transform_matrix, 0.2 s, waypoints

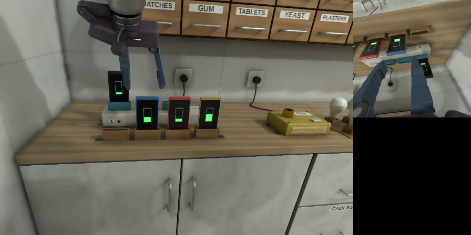R 728 7 1062, 36 -32 -88, 69 72 2, 83. Camera 264 410 1206, 54 -75 -38, -80 -60 5
matrix: -0.629 0.689 0.360 0.728 0.609 0.724 -0.323 0.007 -0.484 0.016 -0.875 1.062; gripper: 0.083

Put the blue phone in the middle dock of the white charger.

matrix: -0.626 0.709 0.325 0.713 0.627 0.706 -0.330 0.012 -0.463 -0.003 -0.887 1.054
